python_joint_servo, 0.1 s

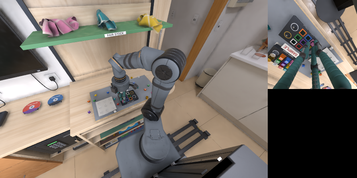R joints 25 -57 -8 123 -22 77 -82, 389 50 53, 0 0 -100, -100 -5 0, 18. Torso joints 609. Base. Head -24 48. Camera 12 136 581, 61 -28 -74, -41 -91 0
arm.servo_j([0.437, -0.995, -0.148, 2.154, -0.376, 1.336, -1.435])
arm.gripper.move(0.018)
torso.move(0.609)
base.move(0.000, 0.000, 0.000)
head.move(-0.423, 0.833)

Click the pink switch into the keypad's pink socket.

arm.servo_j([0.437, -0.995, -0.144, 2.172, -0.365, 1.307, -1.424])
arm.gripper.move(0.010)
